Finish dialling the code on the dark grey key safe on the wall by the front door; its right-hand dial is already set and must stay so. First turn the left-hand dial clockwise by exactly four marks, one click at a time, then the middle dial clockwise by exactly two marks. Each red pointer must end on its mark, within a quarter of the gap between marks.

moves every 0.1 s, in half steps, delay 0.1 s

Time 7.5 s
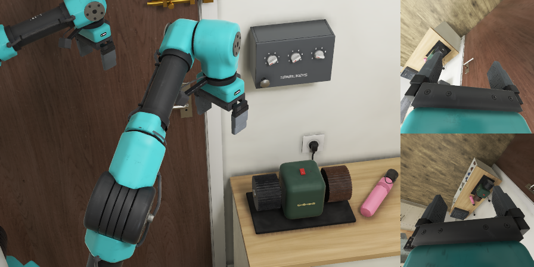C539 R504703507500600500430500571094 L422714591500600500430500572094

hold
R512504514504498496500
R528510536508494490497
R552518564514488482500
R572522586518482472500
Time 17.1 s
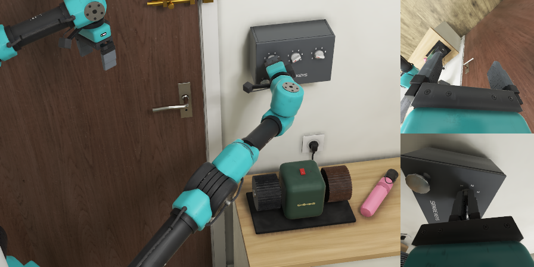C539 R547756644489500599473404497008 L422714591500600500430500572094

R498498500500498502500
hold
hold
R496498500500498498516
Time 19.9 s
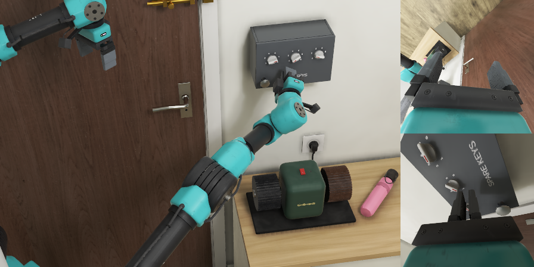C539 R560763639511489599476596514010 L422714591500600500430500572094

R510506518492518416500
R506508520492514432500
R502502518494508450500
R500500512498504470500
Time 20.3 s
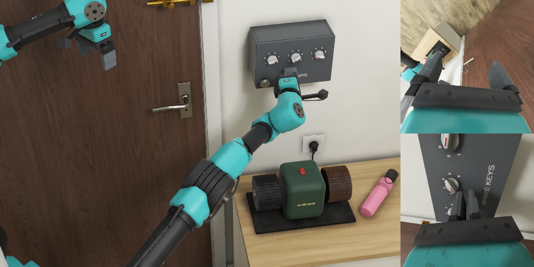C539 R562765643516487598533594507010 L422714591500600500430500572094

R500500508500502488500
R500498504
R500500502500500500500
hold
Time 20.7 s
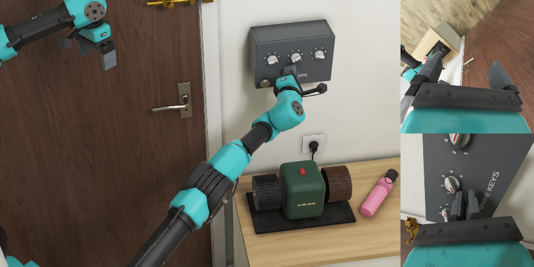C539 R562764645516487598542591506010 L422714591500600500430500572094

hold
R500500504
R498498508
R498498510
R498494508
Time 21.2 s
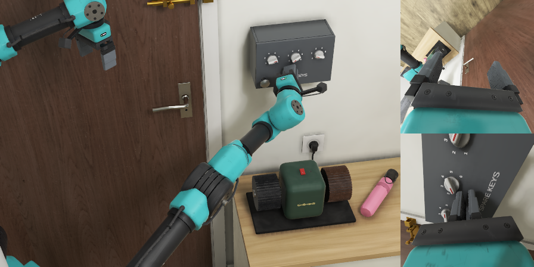C539 R562764646516487598542591506010 L422714591500600500430500572094

R496494504
R496492500
R496490500
R496488500
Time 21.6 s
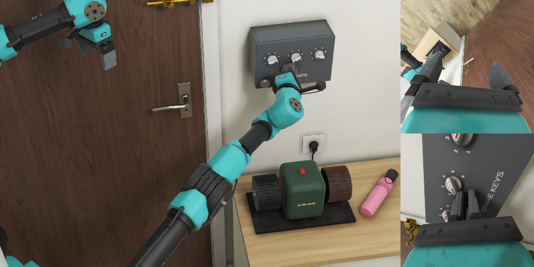C539 R561763646516487598542591505009 L422714591500600500430500572094

R494486500
R496490500
R498494500
hold
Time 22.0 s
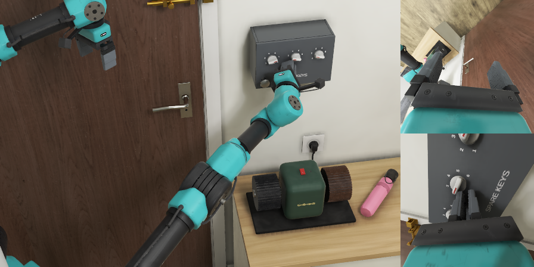C539 R560761646516487598542591506010 L422714591500600500430500572094

R500496500
R500492498
R500492498
R502490500
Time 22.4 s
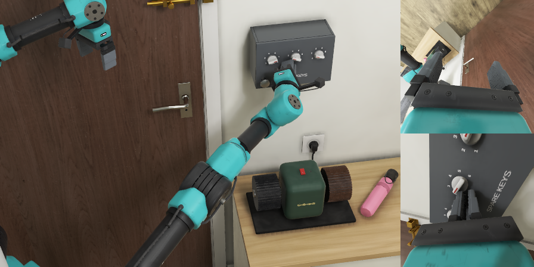C539 R560760646516487598542591506010 L422714591500600500430500572094

R502494502
R502496500
R502498500
R502498500
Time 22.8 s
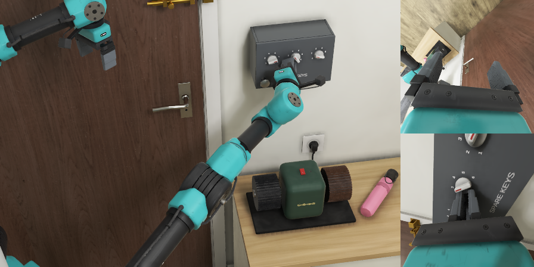C539 R560759646516487598542591506010 L422714591500600500430500572094

hold
hold
hold
R498502492
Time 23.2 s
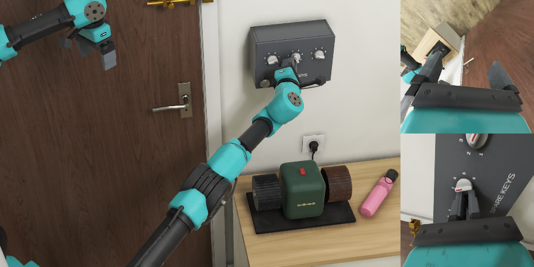C539 R561758646516487598542591506010 L422714591500600500430500572094

R496504482500500500510
R496500464
R498506450498500500540
R504502428498502500535
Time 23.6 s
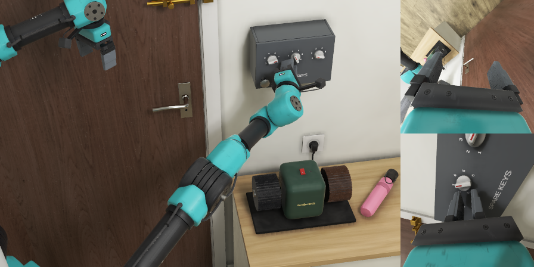C539 R560759641516486598542591506024 L422714591500600500430500572094

R506504416498500500540
R506500420500500500540
R508504436500500500540
R504500458500498500539
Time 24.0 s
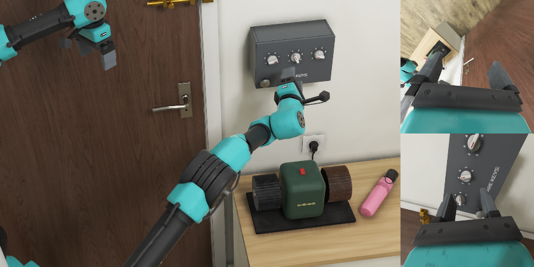C539 R561760624517486598542591506060 L422714591500600500430500572094

R502500478
hold
R502500498
R502500500
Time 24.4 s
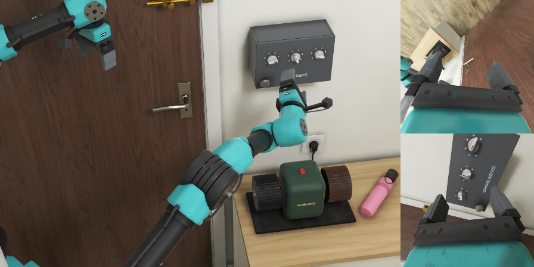C539 R561760620516486598542591506094 L422714591500600500430500572094

hold
hold
hold
hold
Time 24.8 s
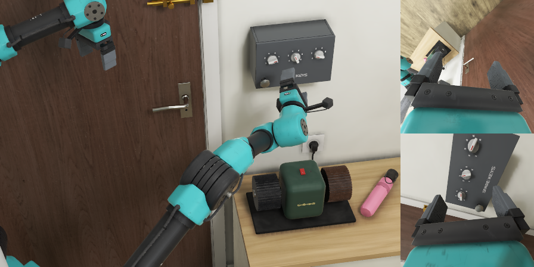C539 R562760620516486598542591506094 L422714591500600500430500572094

hold
hold
hold
hold
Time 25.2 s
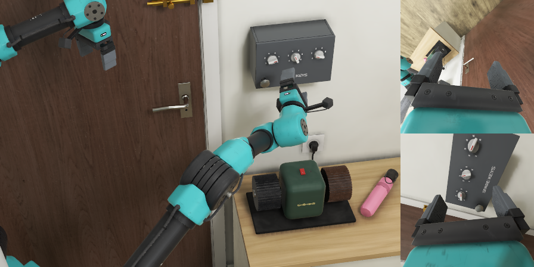C539 R562760620516486598542591506094 L422714591500600500430500572094

hold
hold
hold
hold
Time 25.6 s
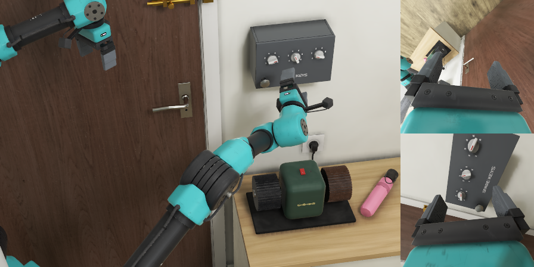C539 R562760620516486598542591506094 L422714591500600500430500572094

done
